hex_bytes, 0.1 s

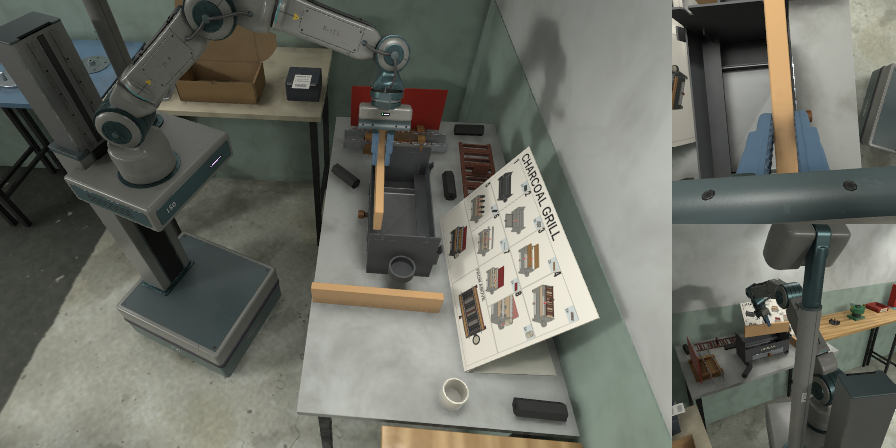R 100 615 696, -4 92 -40, -100 -1 8, 17. Base. Camera 857, 0 77 64, 100 0 0

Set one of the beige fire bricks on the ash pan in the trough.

7F480083F800800800FFF800800800
